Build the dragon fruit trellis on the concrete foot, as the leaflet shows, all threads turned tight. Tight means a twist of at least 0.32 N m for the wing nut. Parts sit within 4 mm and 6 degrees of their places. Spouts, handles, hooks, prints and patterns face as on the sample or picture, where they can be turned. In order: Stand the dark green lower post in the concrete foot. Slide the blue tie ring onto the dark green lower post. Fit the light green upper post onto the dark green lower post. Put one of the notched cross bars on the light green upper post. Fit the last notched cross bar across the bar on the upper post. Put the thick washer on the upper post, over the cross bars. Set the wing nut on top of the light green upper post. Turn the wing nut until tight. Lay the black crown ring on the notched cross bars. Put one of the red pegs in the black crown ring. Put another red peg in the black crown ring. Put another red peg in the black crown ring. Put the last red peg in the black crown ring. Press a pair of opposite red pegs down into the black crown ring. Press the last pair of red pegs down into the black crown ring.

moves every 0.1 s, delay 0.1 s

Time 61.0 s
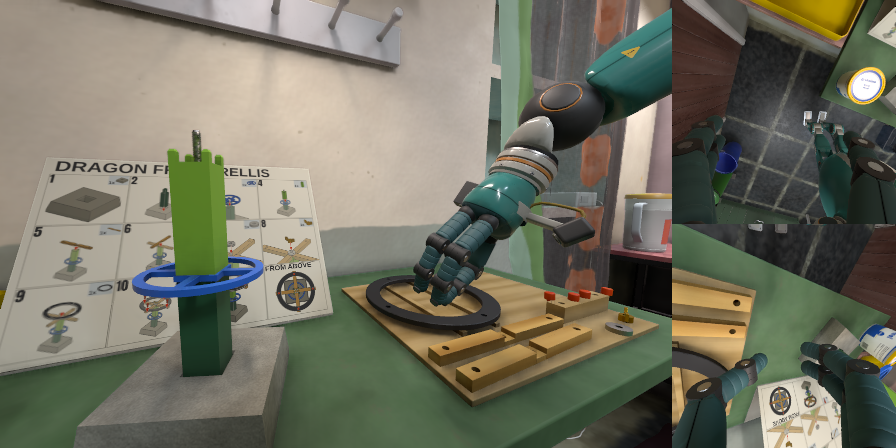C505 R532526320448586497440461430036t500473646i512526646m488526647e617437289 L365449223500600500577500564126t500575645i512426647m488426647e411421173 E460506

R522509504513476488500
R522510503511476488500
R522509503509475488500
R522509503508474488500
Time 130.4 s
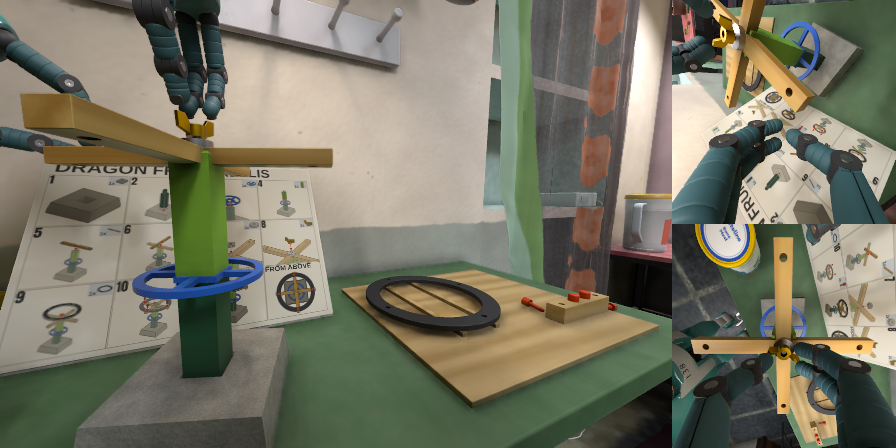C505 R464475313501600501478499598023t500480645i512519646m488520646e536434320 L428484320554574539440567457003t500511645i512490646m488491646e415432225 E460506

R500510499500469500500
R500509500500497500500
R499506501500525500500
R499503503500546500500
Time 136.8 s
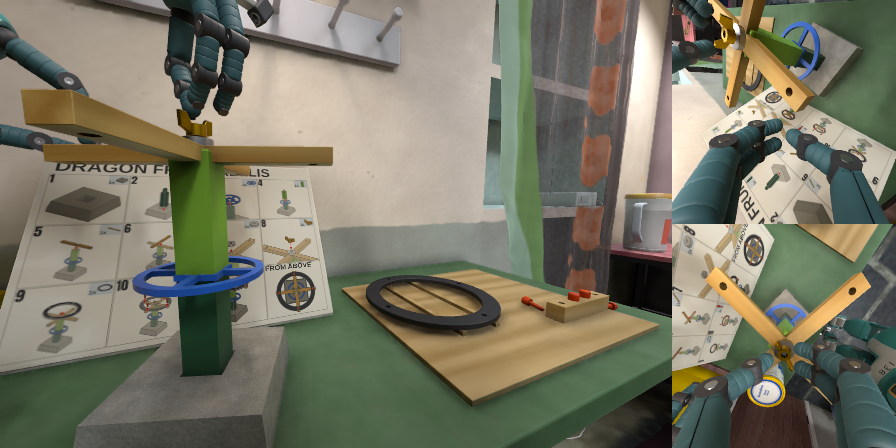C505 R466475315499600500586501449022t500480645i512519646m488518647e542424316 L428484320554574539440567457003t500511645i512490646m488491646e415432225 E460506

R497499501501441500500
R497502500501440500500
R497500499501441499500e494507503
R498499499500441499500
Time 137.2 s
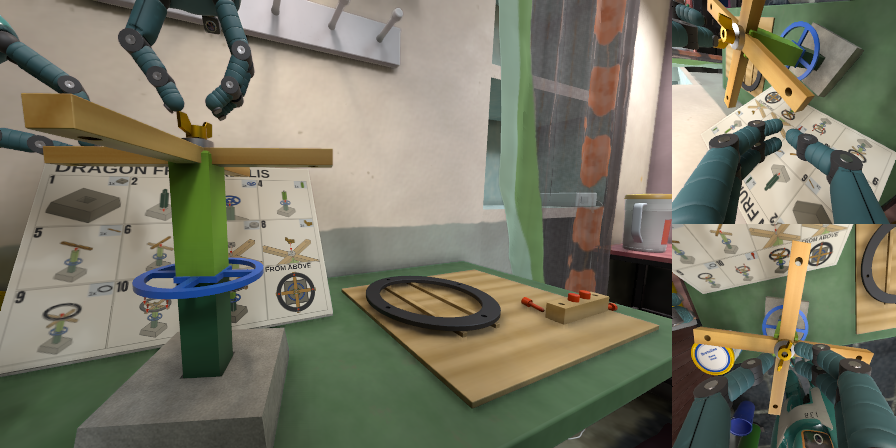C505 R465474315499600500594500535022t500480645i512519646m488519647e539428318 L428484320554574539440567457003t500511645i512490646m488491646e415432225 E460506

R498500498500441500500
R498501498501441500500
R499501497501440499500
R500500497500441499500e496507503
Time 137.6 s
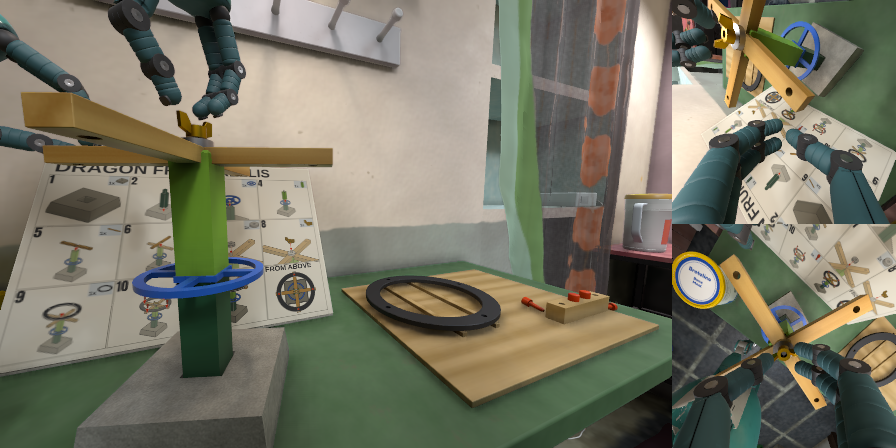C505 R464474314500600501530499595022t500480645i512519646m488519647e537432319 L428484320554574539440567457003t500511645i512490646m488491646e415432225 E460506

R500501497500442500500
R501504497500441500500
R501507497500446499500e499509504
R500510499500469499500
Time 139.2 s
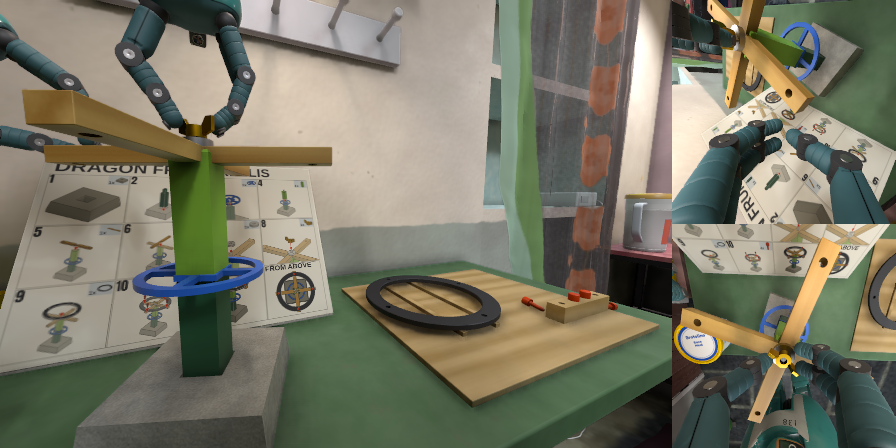C505 R465479315500600500593500536023t500479645i512519646m488520647e539431319 L428484320554574539440567457003t500511645i512490646m488491646e415432225 E460506

R502500500500556500500m500499499
R503500499499556501500
R503500499500555501500e506489494
R502500498500555500500
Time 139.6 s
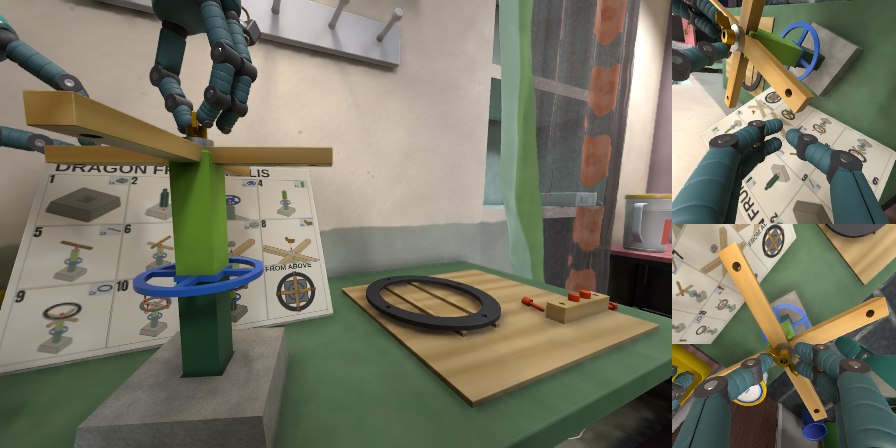C505 R466479315499600500589501454023t500480645i512519646m488520646e541427317 L428484320554574539440567457003t500511645i512490646m488491646e415432225 E460506

R501498497499549500500m500499500
R500495499500516500500
R500490501500480500500
R499490502500457500500e498503502
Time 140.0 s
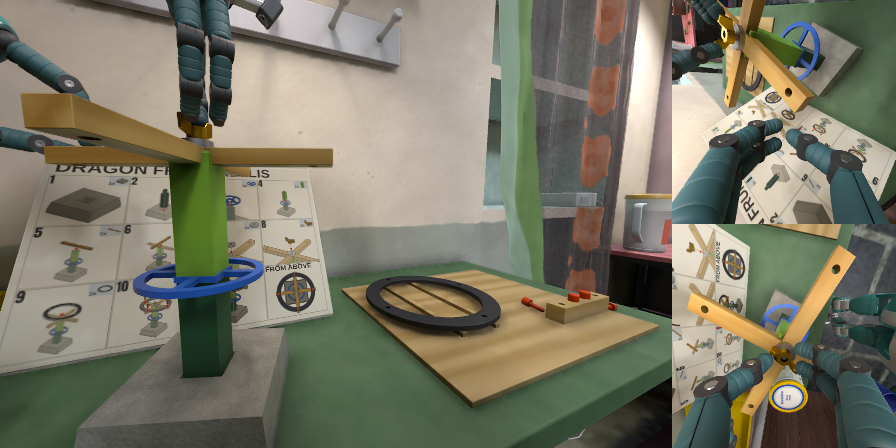C505 R467477314499600501562501422022t500480645i512519646m488519646e542424315 L428484320554574539440567457003t500511645i512490646m488491646e415432225 E460506

R498492502500446500500e496504502
R497495501501442500500
R497498500501441499500
R498502500501441499500
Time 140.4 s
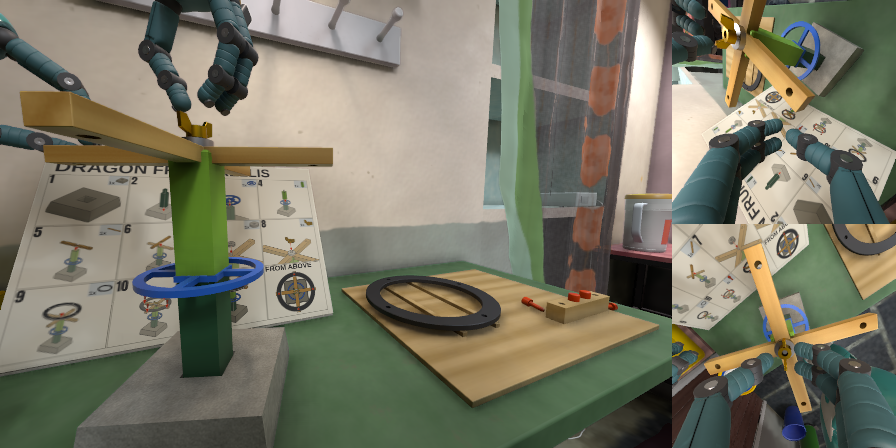C505 R466474315499600500600501491022t500480645i512519646m488519646e541426316 L428483320554574540440567457003t500511645i512490646m488491646e415432225 E460506

R497501500500442500500
R497500499500441500500e495507503
R498500498501441499500
R499500497501441499500
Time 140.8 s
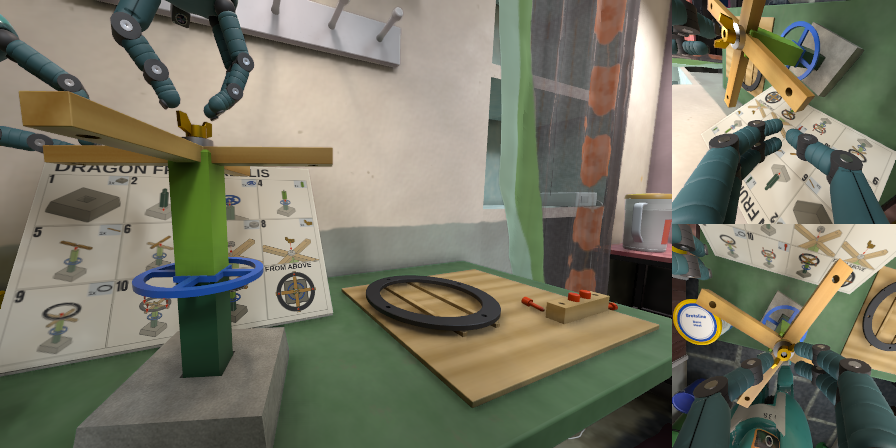C505 R464474315500600500569500572022t500480645i512519646m488519646e538431319 L428484320554574539440567457003t500511645i512490646m488491646e415432225 E460506

R499501497500441500500
R499501498500441500500
R500500498500441499500e496508503
R500500496500440499500e500499499
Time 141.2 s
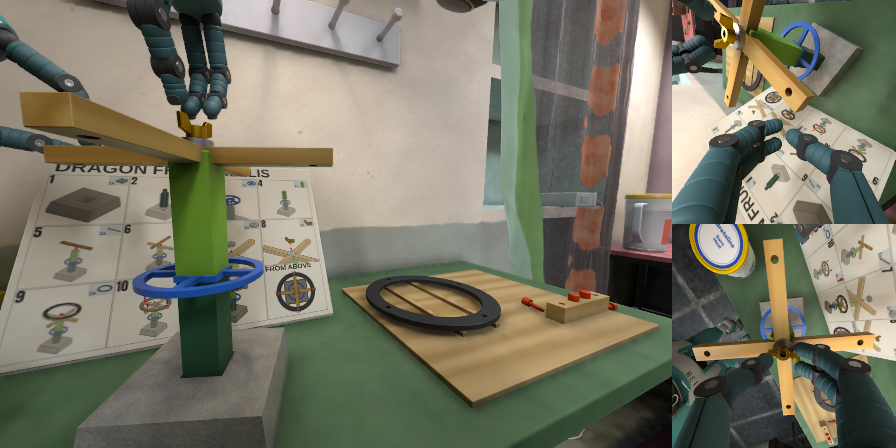C505 R464474314500600501486499599022t500480645i512519646m488519646e536435321 L428484320554574539440567457003t500511645i512490646m488491646e415432225 E460506

R501500497501445500500e502496499
R501499498501466500500
hold
R500499500500498500500
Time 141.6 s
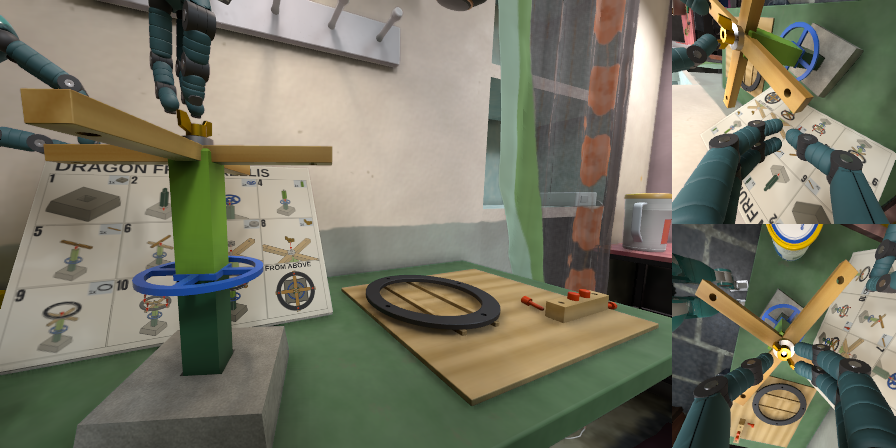C505 R464474313501600502430499572022t500480645i512519646m488519646e536434321 L428484320554574539440567457003t500511645i512490646m488491646e415432225 E460506

hold
hold
R500504500499493500500
R501508500499487500500
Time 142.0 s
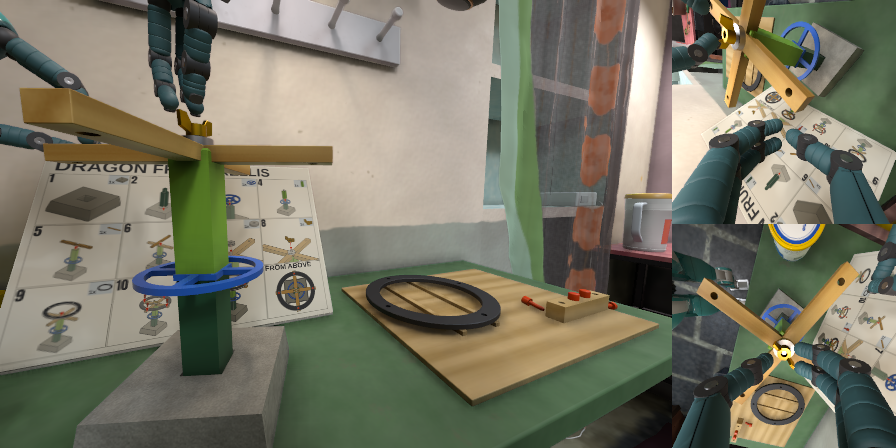C505 R464474312500600502429499570022t500480645i512519646m488519646e536434321 L428483320554574539440567457003t500511645i512490646m488491646e415432225 E460506

R501510500499493501500
R500510500499505501500
R499506502500527500500
R499503503500546499500e501492496
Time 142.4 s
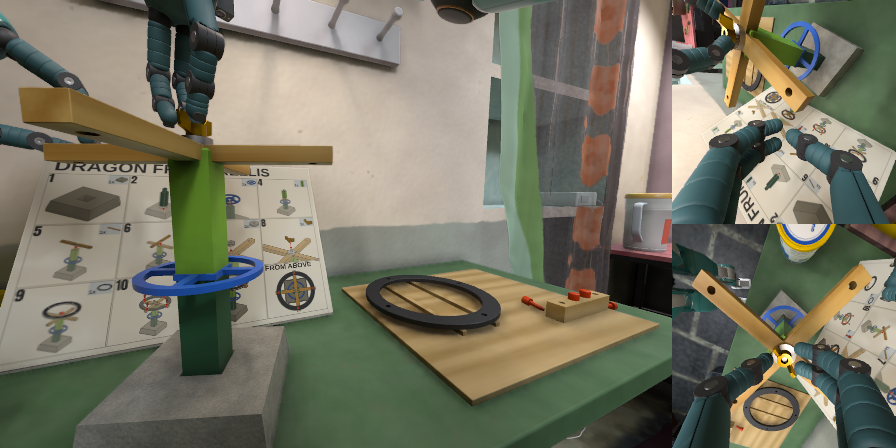C505 R465478312500600500428500570022t500480645i512519646m488519646e537437322 L428483321554574539440567457003t500511645i512490646m488491646e415432225 E460506

R498501502499554500500
R499500502499555500500
R500501503499556500500
R501500503500556500500e504490496
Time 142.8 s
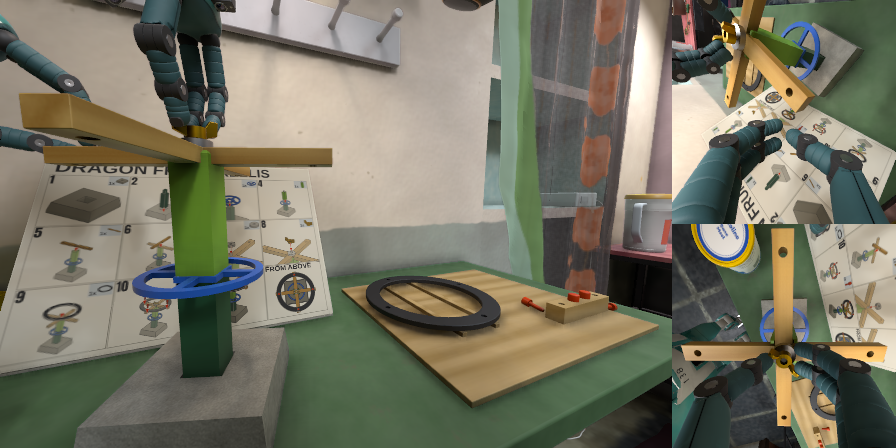C505 R464479314500600499501501600022t500480645i512519646m488519646e537435321 L428484320554574539440567457003t500511645i512490646m488491646e415432225 E460506

R501500503500555500500m500500501
R501499502500555500500
R502499502499556500500
R503500502499555500500e505490495
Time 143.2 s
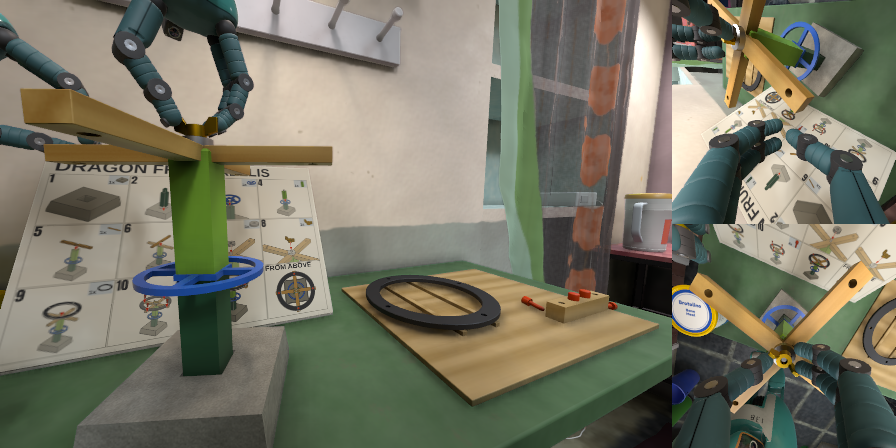C505 R465479315500600499575501566023t500480645i512519646m488520647e539430319 L428483320554574539440567457003t500511645i512490646m488491646e415432225 E460506

R503500501499555500500m500500499
R502500500500555500500
R502501499499556500500m500499499e504488493
R503500499499555500500
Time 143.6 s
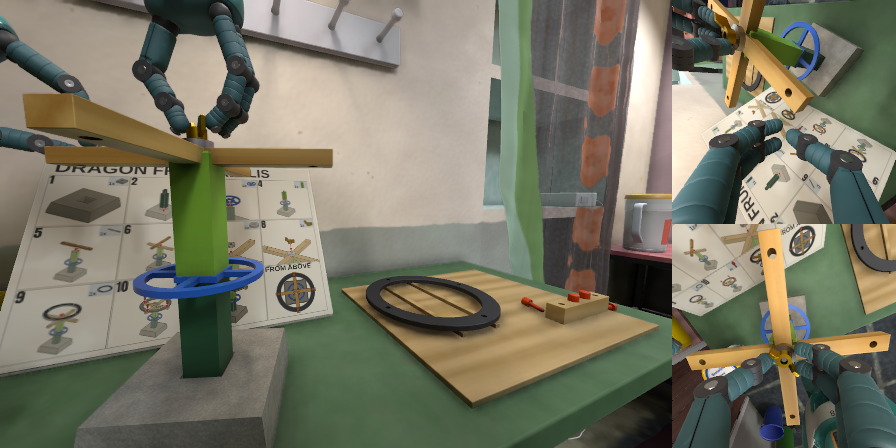C505 R466480315499600499599501488023t500480645i512519646m488520647e541427317 L428484320554574539440567457003t500511645i512490646m488491646e415432225 E460506

R503499499499555500500
R502499499499549500500
R500494499500517500500
R499490500501481499500
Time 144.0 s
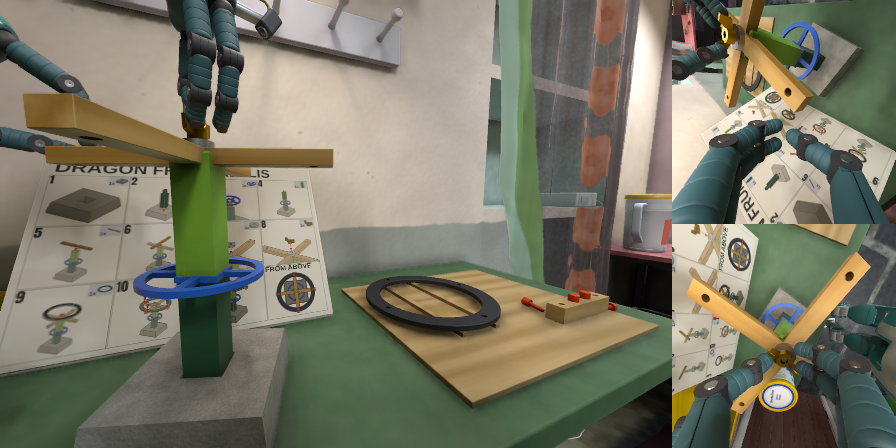C505 R467479314498600499566501425023t500480646i512519646m488520647e543422314 L428484320554574539440567457003t500511645i512490646m488491646e415432225 E460506

R498490501501457499500
R498493502500445500500e496508505
R498496502500441500500e496507504
R498499500501441500500
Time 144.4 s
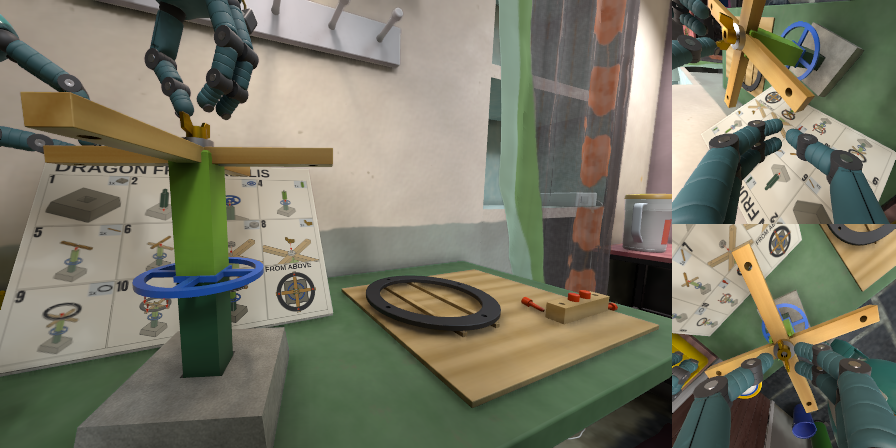C505 R466475315499600499598501482022t500480645i512519646m488519646e541424315 L428484321554574539440567457003t500511645i512490646m488491646e415432225 E460506

R497499499501441500500
R497500499500441500500
R497500499500441500500e495509504
R498501498501440501500
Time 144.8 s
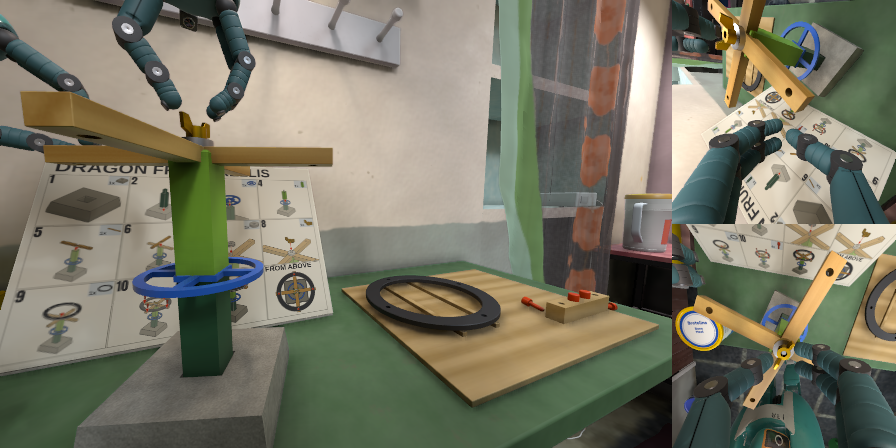C505 R465475315500600499575501566022t500480645i512519646m488519646e539429318 L428484320554574539440567457003t500511645i512490646m488491646e415432225 E460506

R499500497501441501500
R500501497501441500500
R499500497501441500500e496507503
R500501497500441500500
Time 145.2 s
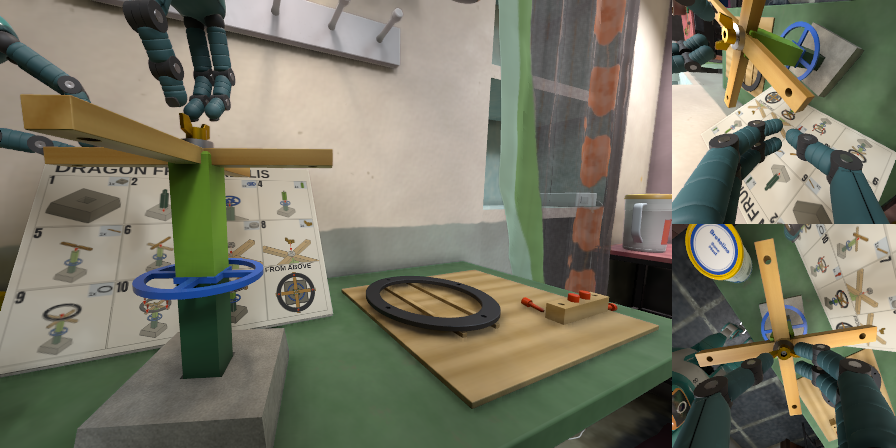C505 R464475313500600500495500600022t500480645i512519646m488519646e537433320 L428484320554574539440567457003t500511645i512490646m488491646e415432225 E460506

R501504497500441500500
R502508498501446500500e500509505
R501510499501469500500
R500509500500497500500
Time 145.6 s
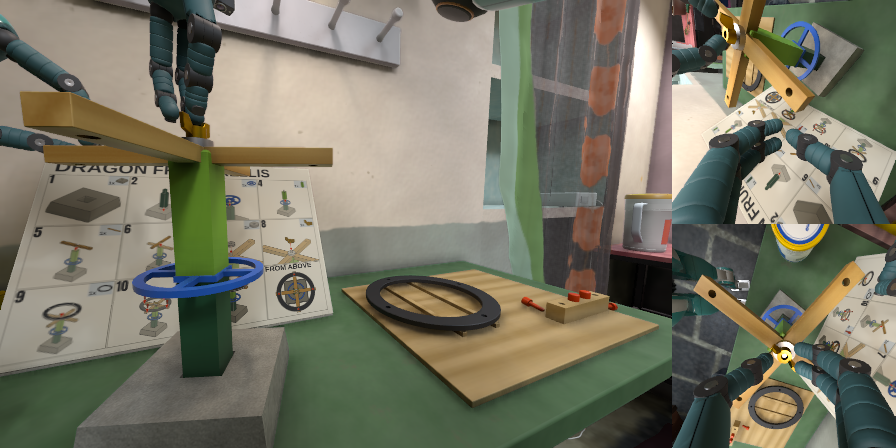C505 R465477312500600501424499565022t500480645i512519646m488519646e536437322 L428484321554574539440567457003t500511645i512490646m488491646e415432225 E460506

R499505501499525500500
R499503502499546500500
R499501503500554500500
R499500503500555500500e502489495
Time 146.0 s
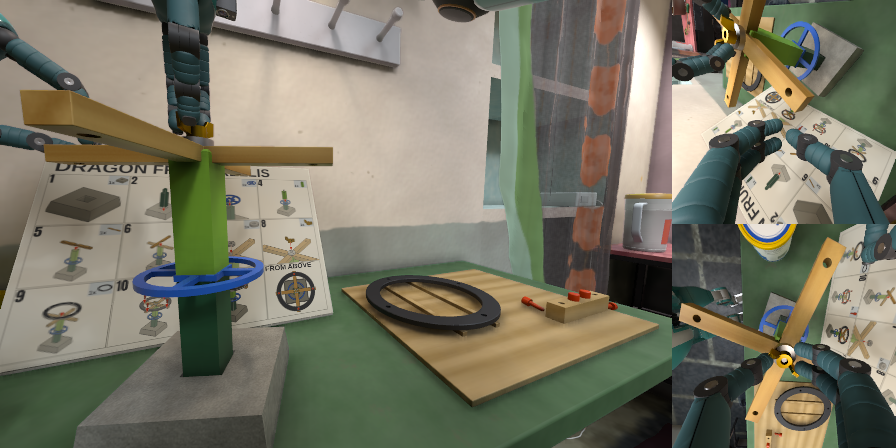C505 R464479313500600500460500592022t500480645i512519646m488519646e537437322 L428483320554574539440567457003t500511645i512490646m488491646e415432225 E460506

R500500503499556500500
R500500503499556500500
R501500503499555500500
R502500502500555500500
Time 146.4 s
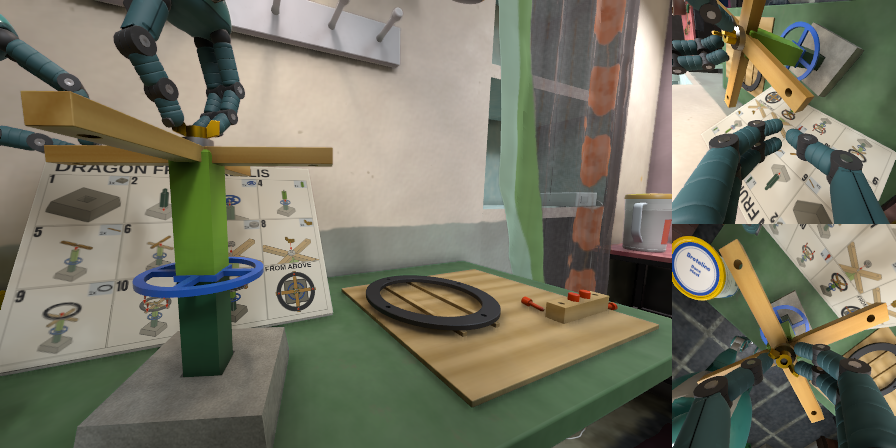C505 R464479314500600499542501591022t500480646i512519646m488519646e538433320 L428484320554574539440567457003t500511645i512490646m488491646e415432225 E460506

R502500502500556500500e505489495
R502500501499555500500m500500501
R503500501499555500500
R503500500499555500500e505490495
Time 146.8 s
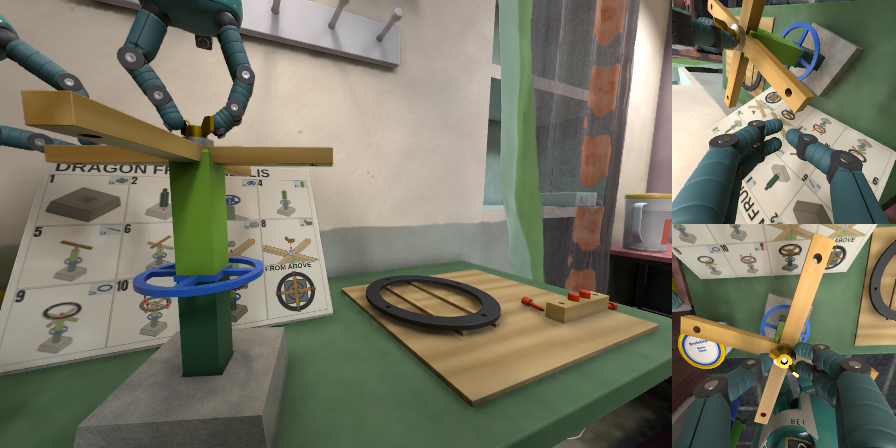C505 R465479315499600499596501529023t500480646i512519646m488519647e540429319 L428484320554574539440567457003t500511645i512490646m488491646e415432225 E460506

R503500500499555500500
R502500499499555500500
R502500498500556500500m500500499e503489493
R502499498500550500500
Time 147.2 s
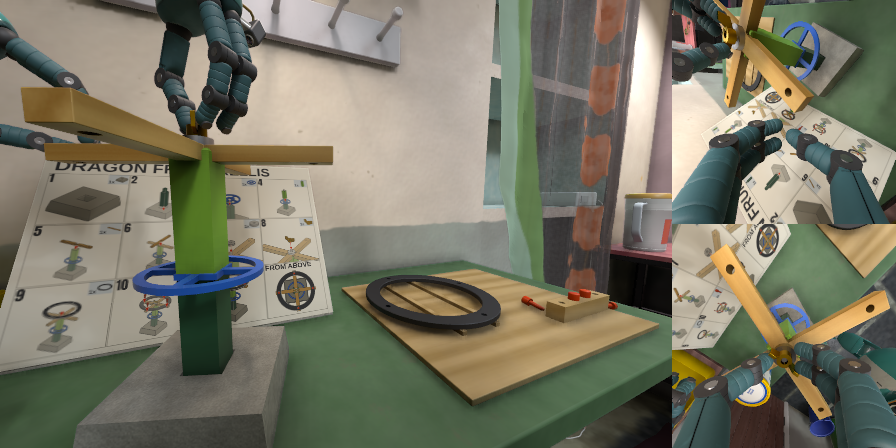C505 R466479315498600499585501448023t500480646i512519646m488520647e542425317 L428483320554574539440567457003t500511645i512490646m488491646e415432225 E460506

R501494500500516500500m500499499
R499491501500480499500
R498490501500457500500e496505503
R498492501500446500500e496504502
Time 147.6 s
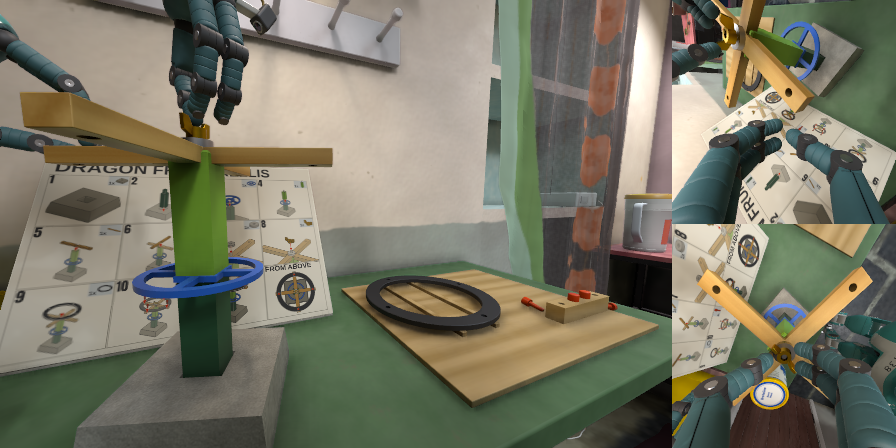C505 R467477315499600500582501443022t500480645i512519646m488519646e542423315 L428484320554574539440567457003t500511645i512490646m488491646e415432225 E460506

R498496501501442500500
R497498500501441500500
R497501500501441500500
R497500500501441500500
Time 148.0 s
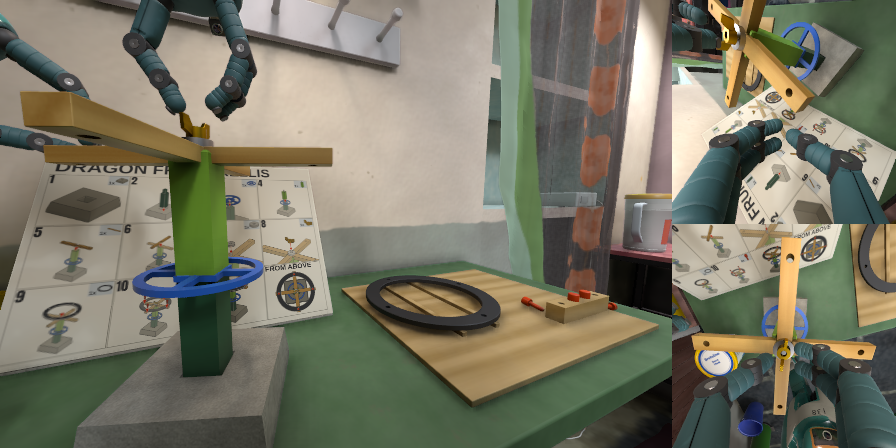C505 R465475315500600499596501526022t500480645i512519646m488519646e540427317 L428484320554574539440567457003t500511645i512490646m488491646e415432225 E460506

R498500499500440500500e495507503
R498501497500441500500
R499500496501441500500
R499501497501441500500
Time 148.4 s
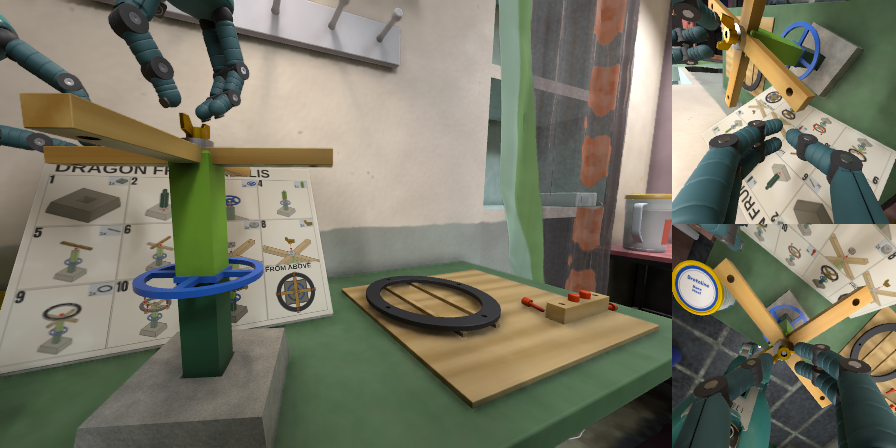C505 R464475314500600500539500592022t500480645i512519646m488519646e538431319 L428484320554574540440567457003t500511645i512490646m488491646e415432225 E460506

R499500498500441500500
R500500497500441500500e498507503
R502500497500441500500
R502500497500444500500
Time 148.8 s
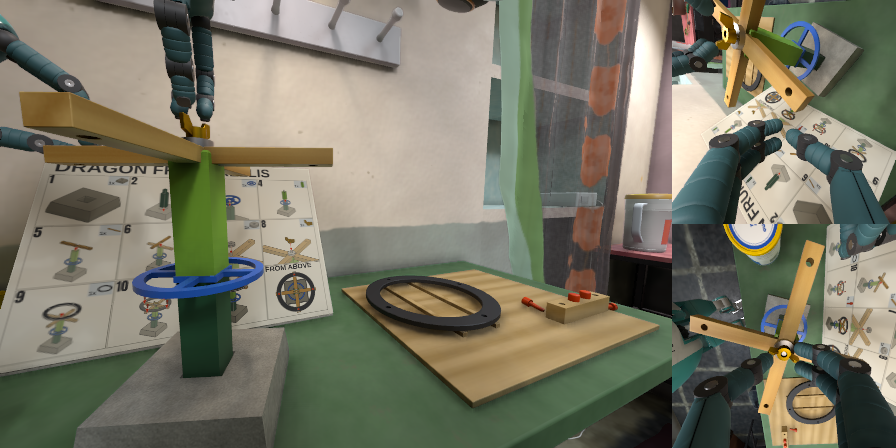C505 R464475313500600500452500588022t500480645i512519646m488519646e536435321 L428484320554574539440567457003t500511645i512490646m488491646e415432225 E460506

R501501499500466500500
hold
R500500500500498500500
hold
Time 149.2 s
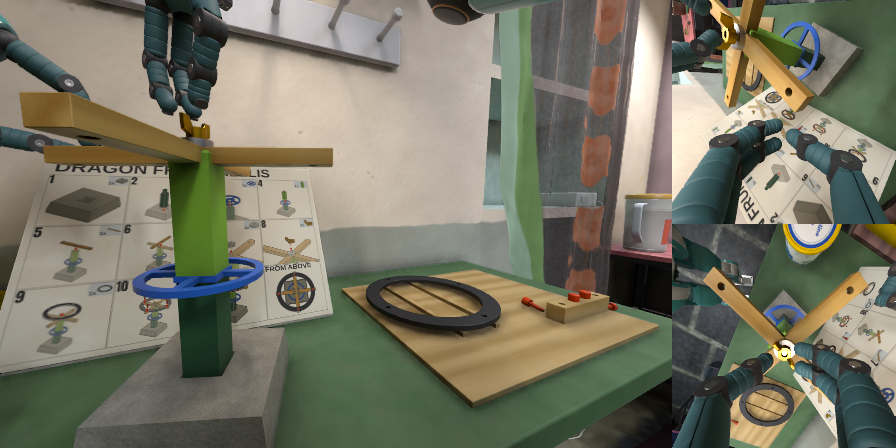C505 R465475312500600500421500561022t500480645i512519646m488519646e535438322 L428484320554574539440567457003t500511645i512490646m488491646e415432225 E460506

hold
R500504500500492500500
R500507500501485501500
R500509500
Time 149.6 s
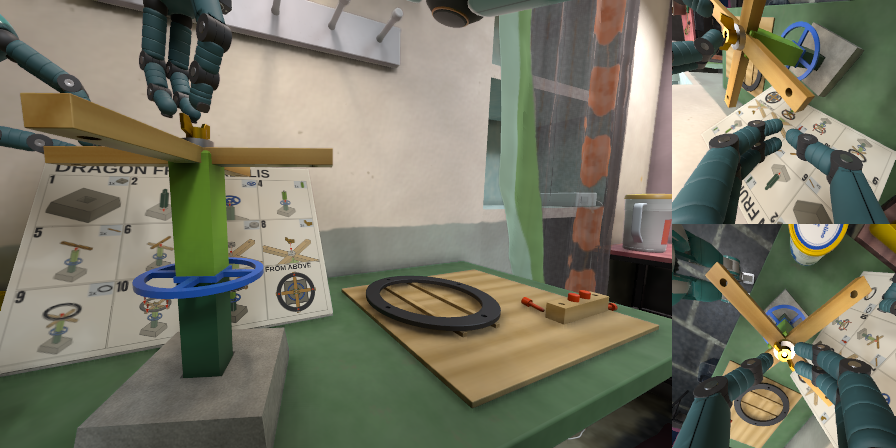C505 R465476312500600500416500554022t500480645i512519646m488519646e535438322 L428484320554574539440567457003t500511645i512490646m488491646e415432225 E460506

R500509500500505500500
R499507501499527500500e501496499
R498503502499546500500e502491497
R498500502500554500500
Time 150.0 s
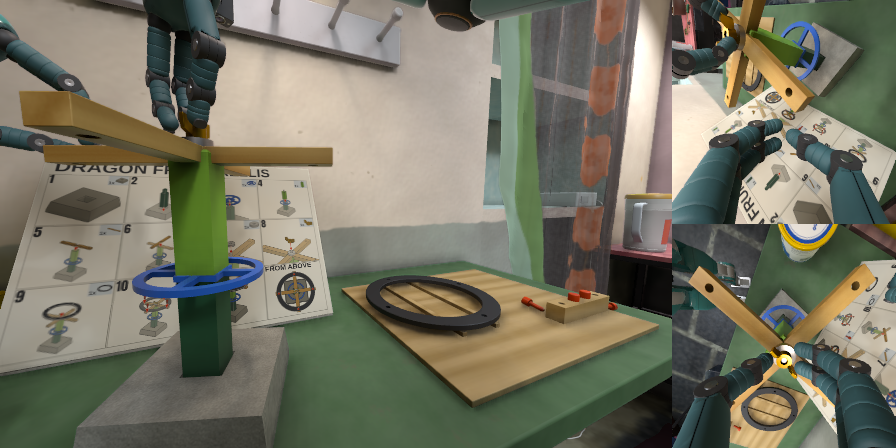C505 R464479313500600500430499571022t500480645i512519646m488519646e536439323 L428484320554574539440567457003t500511645i512490646m488491646e415432225 E460506

R499500502500556500500
R499500503499556500500
R500500503499556500500e504491496
R501499503500556500500
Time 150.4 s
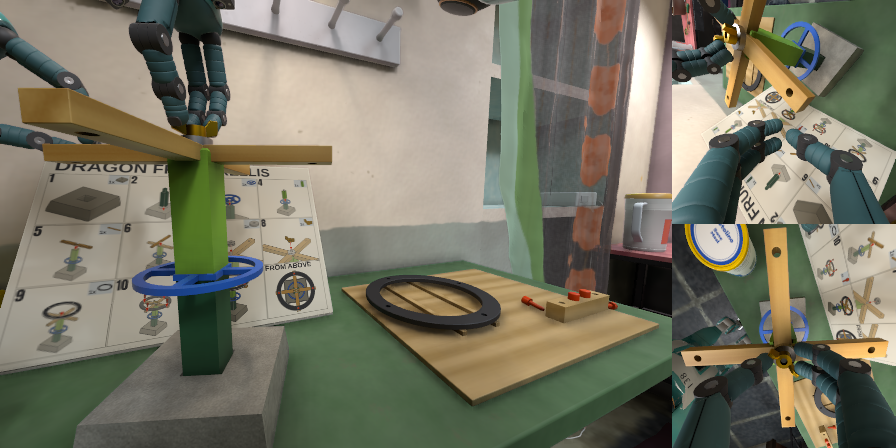C505 R464479314500600500507500600022t500480645i512519646m488519646e537435322 L428483320554574539440567457003t500511645i512490646m488491646e415432225 E460506

R501499503500556500500
R502500502499556501500m500500501
R502500502499556501500e506490496
R502500501499556500500
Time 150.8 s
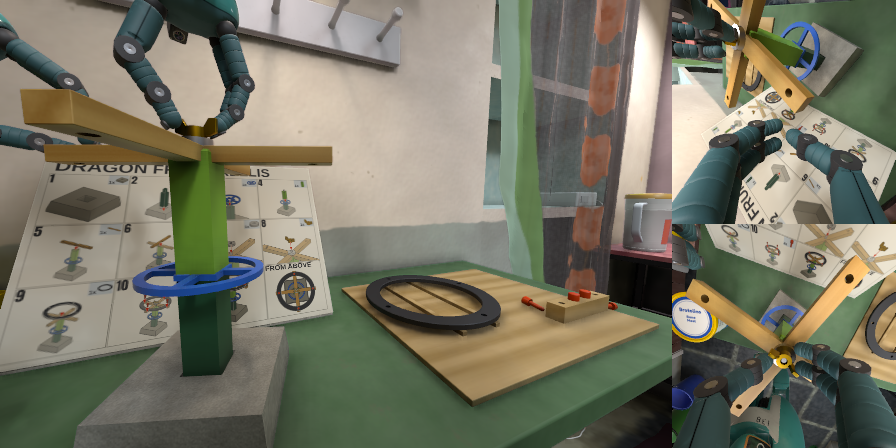C505 R465479315499600500580501561023t500480646i512519646m488520647e539432320 L428483320554574539440567457003t500511645i512490646m488491646e415432225 E460506

R503500501499556500500
R503500500500556500500
R503500500500556500500m500499499e504488493
R502500499499556500500
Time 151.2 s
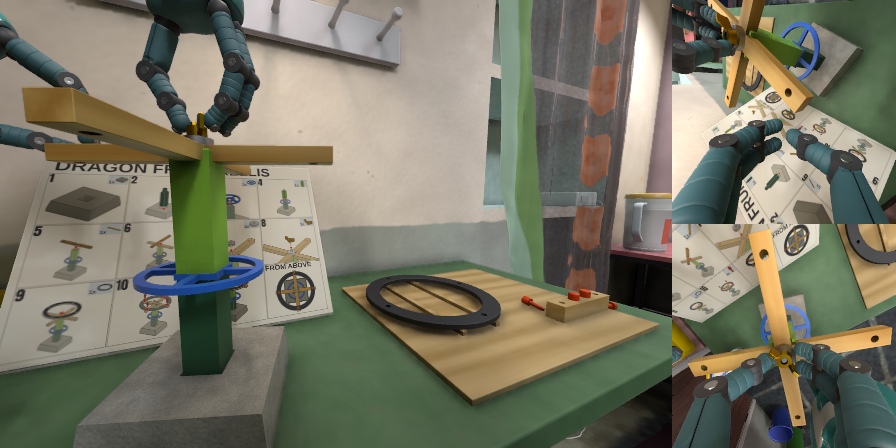C505 R466479315499600500598501480023t500480646i512519646m488520647e541428318 L428483320554574539440567457003t500511645i512490646m488491646e415432225 E460506

R502499498499549500500
R501496499499517500500
R499490501500480500500
R498489502501457500500
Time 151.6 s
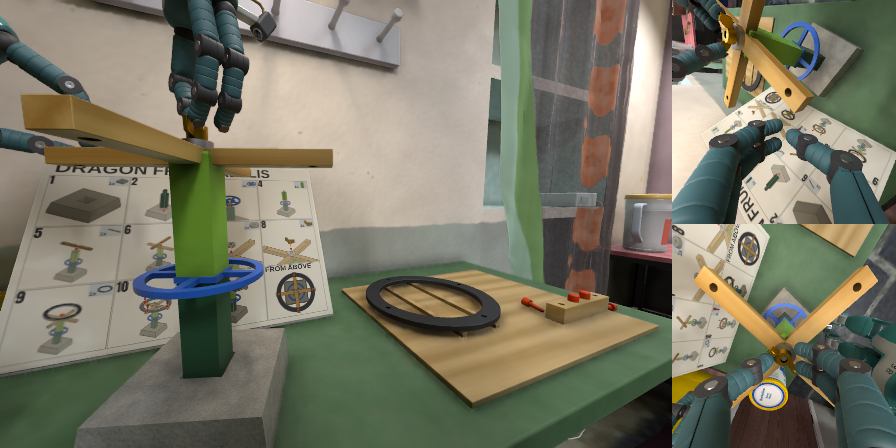C505 R467478315498600500581501441022t500480645i512519646m488519647e542425316 L428484320554574539440567457003t500511645i512490646m488491646e415432225 E460506

R498492500501446500500e495504502
R497496500501442500500
R497498500501441500500
R497499500501440500500
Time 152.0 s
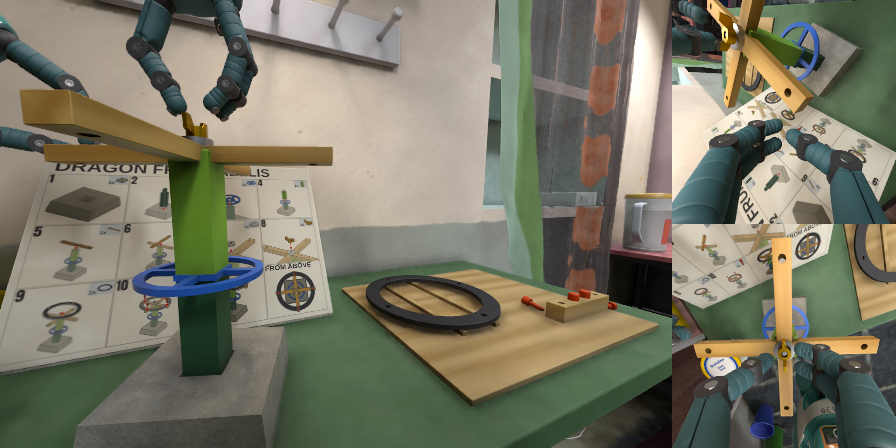C505 R465475315499600500598501518022t500480645i512519646m488519646e540427317 L428484320554574539440567457003t500511645i512490646m488491646e415432225 E460506

R498501499501441500500e494509504
R498501498501441500500
R498500497501440500500
R499502497501441499500e495507503
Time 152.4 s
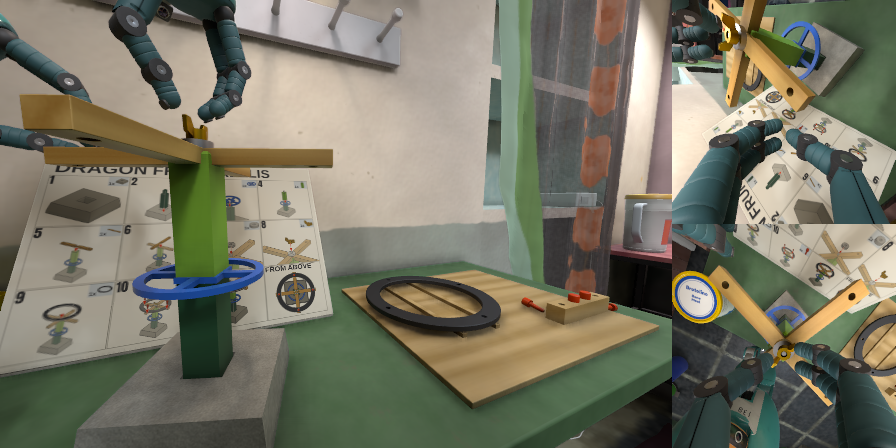C505 R464475314499600500547500588022t500480645i512519646m488519646e538432319 L428484320554574540440567457003t500511645i512490646m488491646e415432225 E460506

R500500497501441500500
R500499497500441500500
R501500497501441500500
R501505497501442500500e499509504
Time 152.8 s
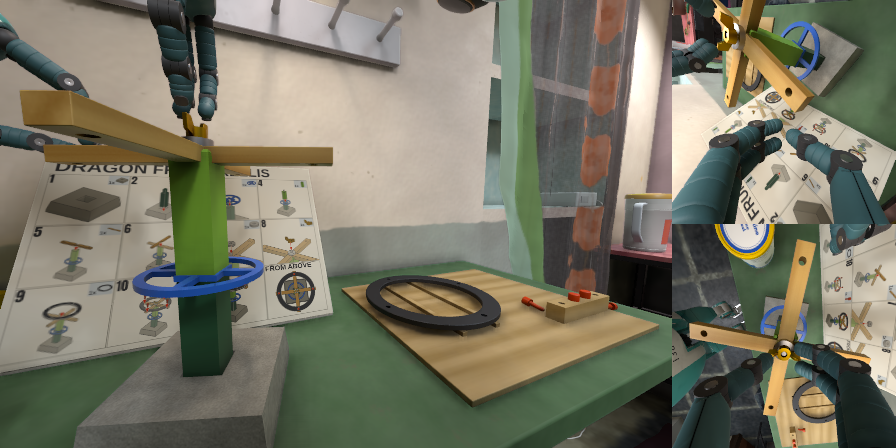C505 R464475313500600500461499592022t500480645i512519646m488519646e536435321 L428484320554574539440567457003t500511645i512490646m488491646e415432225 E460506

R502509498501445500500e500510505
R501512499500468499500e501509504
R500512501500494499500
R500508500500502500500
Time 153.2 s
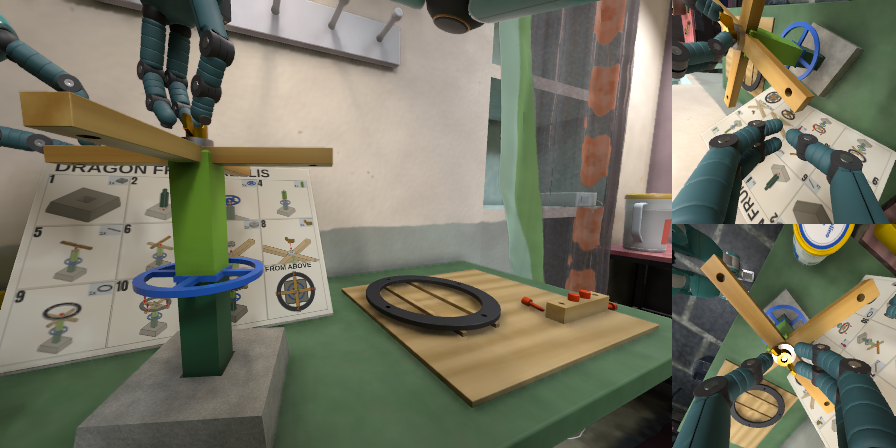C505 R465479312500600501415499553022t500480645i512519646m488519646e536439323 L428484320554574539440567457003t500511645i512490646m488491646e415432225 E460506

hold
hold
hold
Rt500505500i500495500m500495500 L501502500
L501503501
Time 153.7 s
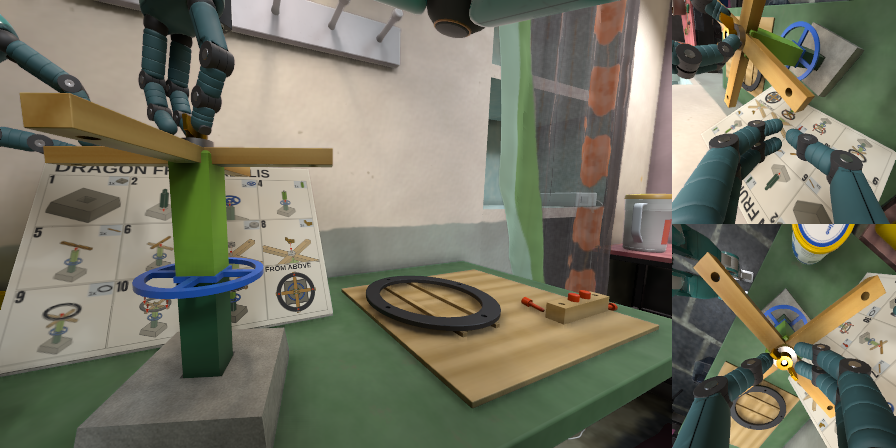C505 R465480312500600501416499554022t500480645i512519646m488519646e536440323 L428484320554574539440567457003t500511645i512490646m488491646e415432225 E460506

Rt500505500i500495500m500495500 L502504501
Rt500501500i500495500m500499500 L502505501
Ri500495500 L502506501499500500500
R499500500500502500500i500495500 L503506502
